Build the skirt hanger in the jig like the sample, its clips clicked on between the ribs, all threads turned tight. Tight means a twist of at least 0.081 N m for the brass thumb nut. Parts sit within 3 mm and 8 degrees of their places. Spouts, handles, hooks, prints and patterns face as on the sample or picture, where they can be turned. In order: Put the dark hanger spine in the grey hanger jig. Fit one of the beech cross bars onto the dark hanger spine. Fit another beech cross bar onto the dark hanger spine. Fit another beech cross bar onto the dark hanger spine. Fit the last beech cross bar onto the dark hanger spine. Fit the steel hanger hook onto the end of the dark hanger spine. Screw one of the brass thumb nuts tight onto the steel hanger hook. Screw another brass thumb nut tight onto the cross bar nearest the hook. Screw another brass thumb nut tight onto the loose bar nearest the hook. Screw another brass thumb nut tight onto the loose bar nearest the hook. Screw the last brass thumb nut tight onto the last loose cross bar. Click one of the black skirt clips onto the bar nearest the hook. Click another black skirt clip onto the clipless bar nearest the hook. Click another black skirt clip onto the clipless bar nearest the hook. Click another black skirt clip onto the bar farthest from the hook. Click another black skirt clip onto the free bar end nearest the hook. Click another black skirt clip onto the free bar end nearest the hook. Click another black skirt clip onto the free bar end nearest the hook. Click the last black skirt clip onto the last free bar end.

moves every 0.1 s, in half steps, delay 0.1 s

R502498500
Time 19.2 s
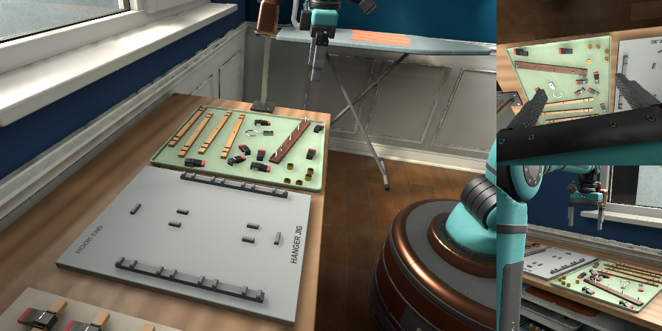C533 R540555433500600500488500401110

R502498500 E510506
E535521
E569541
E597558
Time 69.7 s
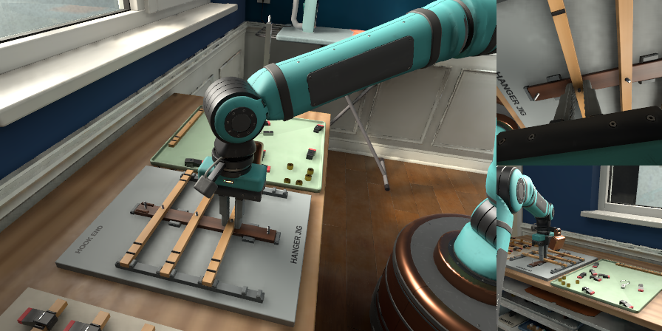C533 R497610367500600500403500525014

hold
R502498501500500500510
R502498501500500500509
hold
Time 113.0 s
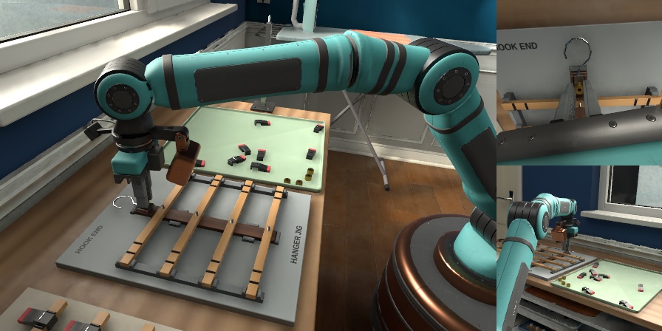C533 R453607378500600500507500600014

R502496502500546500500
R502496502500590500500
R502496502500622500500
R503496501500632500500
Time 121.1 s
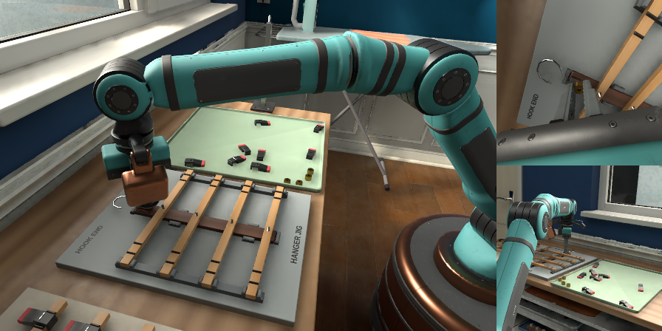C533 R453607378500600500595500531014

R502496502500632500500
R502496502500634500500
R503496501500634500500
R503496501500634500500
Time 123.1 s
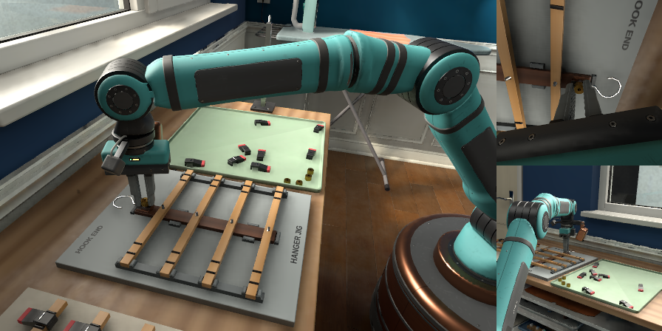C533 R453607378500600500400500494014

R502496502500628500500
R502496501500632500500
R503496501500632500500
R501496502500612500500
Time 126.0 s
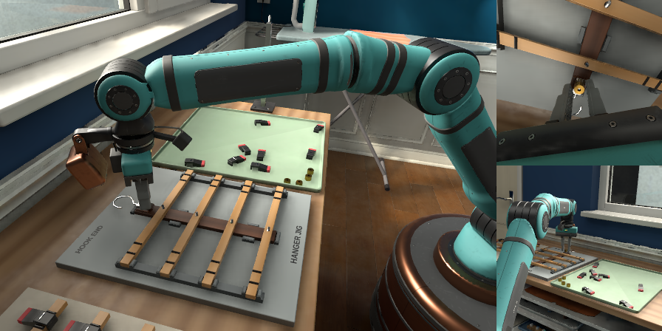C533 R453607378500600501536501407022

R502496501498368499500
R501496501500366500500
R501496502500366500500
R503496501500366500500
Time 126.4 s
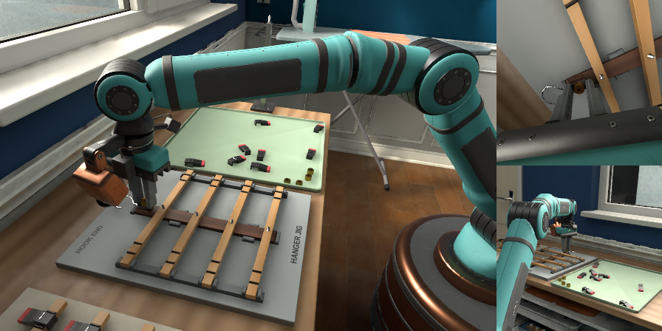C533 R453607378500600500597500474022

R502498502500366500500
R502498502500366500500
R501496502500366500500
R502496501500368500500
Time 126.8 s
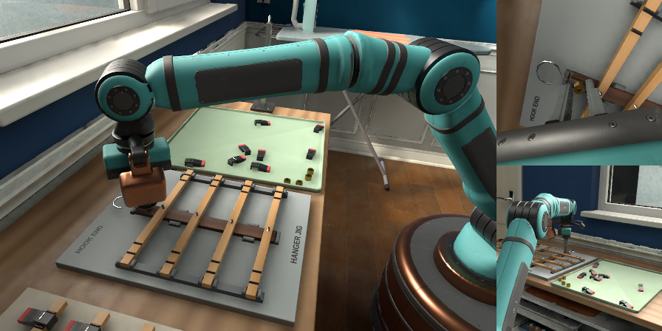C533 R453607378500600500589500545022

R502496501500368500500
R503496500500374500500
R503496501500412500500
R502496501500456500500
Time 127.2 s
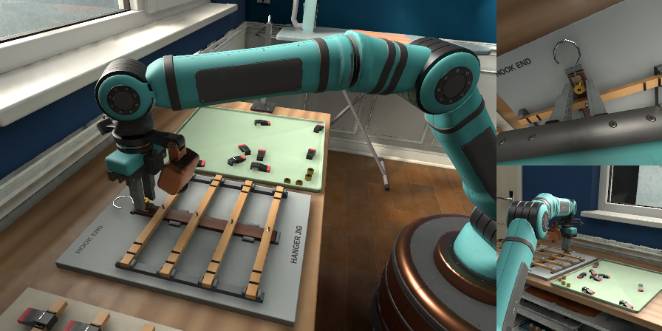C533 R453607378500600500520500598022

hold
hold
R502498502
R502498502500500500488
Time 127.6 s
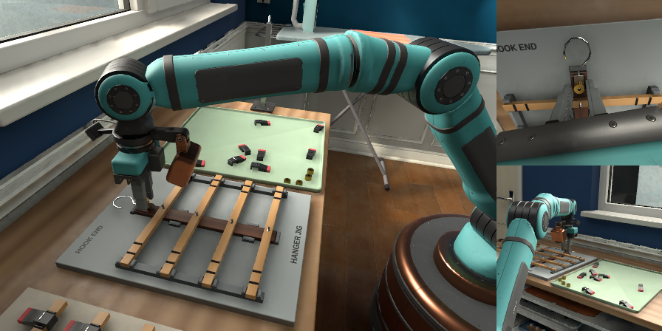C533 R453607378500600500509500600022

hold
hold
hold
R502496502500526500496
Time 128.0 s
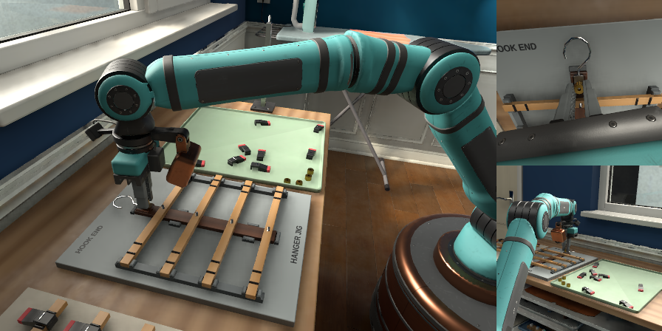C533 R453607378500600500509500600014

R502496502500570500505
R502496502500608500500
R502496501500628500500
R501496502500632500500
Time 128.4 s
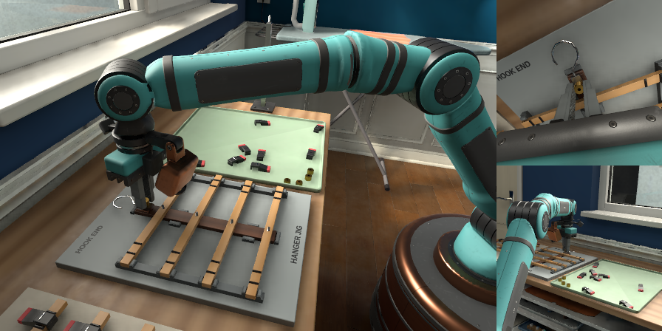C533 R453607378500600500560500580014

R501496502500634500500
R502496501500634500500
R503496502499634502500
R503496503499632502500
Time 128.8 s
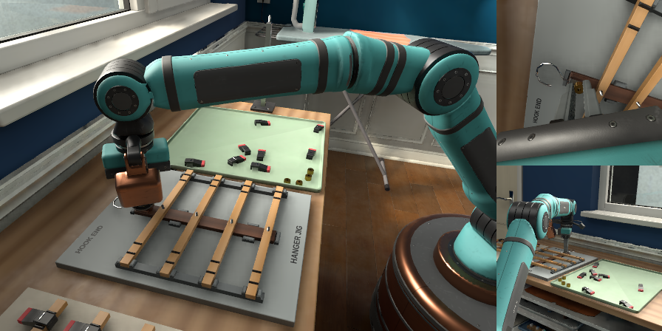C533 R453607378500600500600500509014

R504496502500632500500
R502496502500634500500
R503496501500634500500
R504496502500634500500
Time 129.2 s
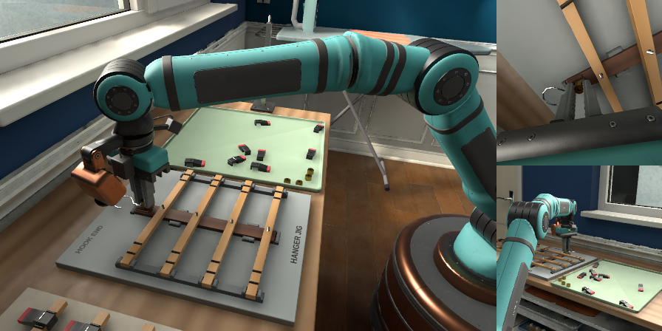C533 R453607378500600500581500441014

R503496503500634500500
R503496502500634500500
R504496502500634500500
R502496502502632500500
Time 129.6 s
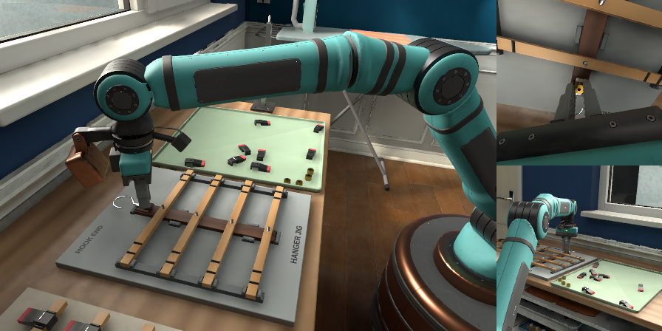C533 R453607378500600500510500401014

R502496502502632500500
R502496502502634500500
R503496501500634500500
R503496500500634500500
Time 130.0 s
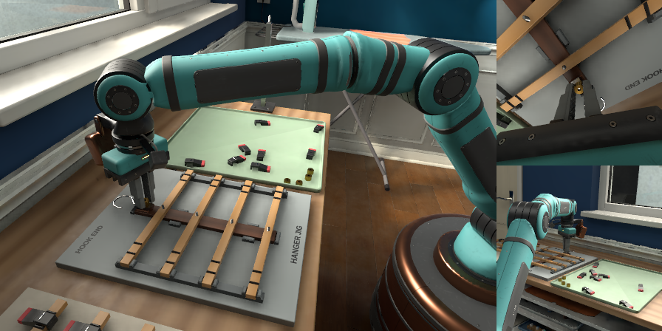C533 R453607378500600500433500425014

R501496501500634500500
R502496501500634500500
R502496501500632500500
R502496502500632500500
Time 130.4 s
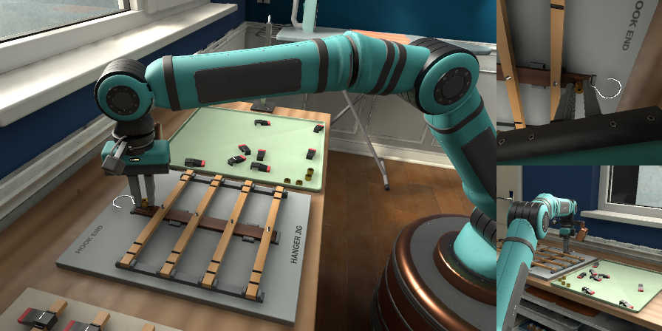C533 R453607378500600500400500499014

R502496502500634500500
R502496501500634500500
R503496501500634500500
R501496502500608500500
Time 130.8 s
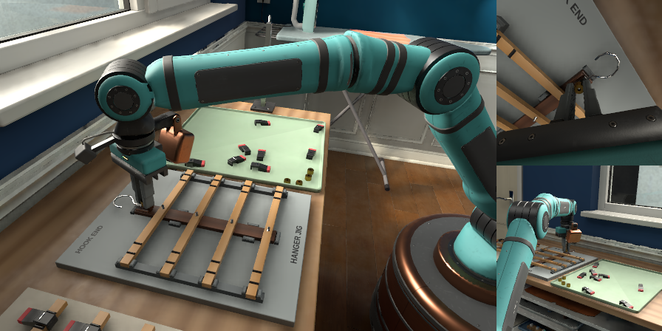C533 R453607378500600500432500573014

R502496501500564500500
hold
R502496501500506500500
hold
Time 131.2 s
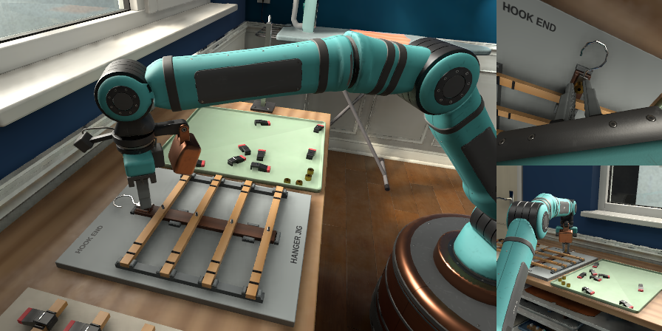C533 R453607378500600500464500593014

hold
R503496503500502500510
R503496503500496500509
R501496503500460500500
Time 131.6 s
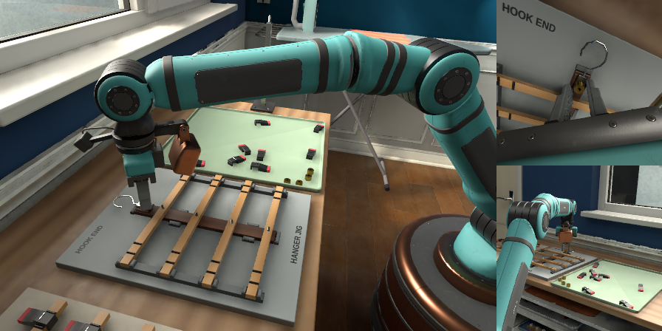C533 R453607378500600500465500594024

R502498501500418500500
R502498501500390500500
R502496501500380500500
R501496501500378500500
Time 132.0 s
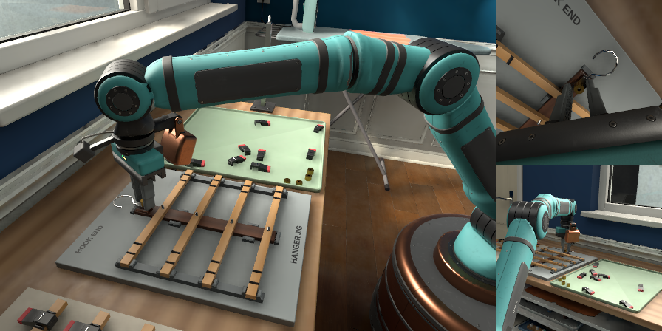C533 R453607378500600500425500566023

R503496500500376500500
R503498501500376500500
R502496501500376500500
R502496502500378500500
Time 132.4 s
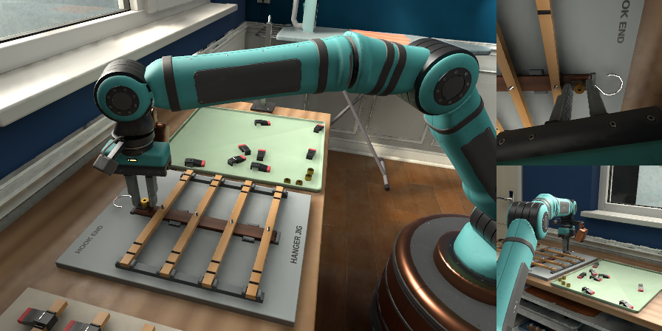C533 R453607378500600500400500495023

R502496502500378500500
R504496501500378500500
R503496502499378502500
R503496503499376502500
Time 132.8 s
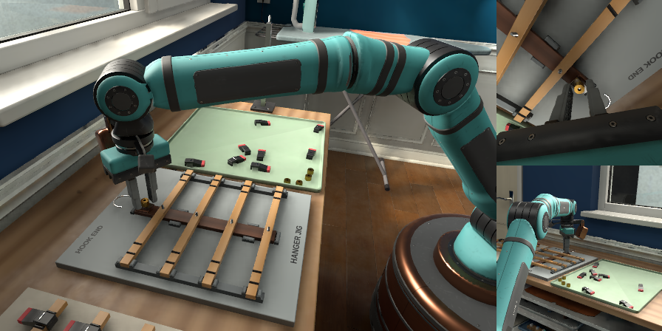C533 R453607378500600501431501427023

R501496502498376501500
R501498502500378500500
R502498501500378500500
R502496502500378500500
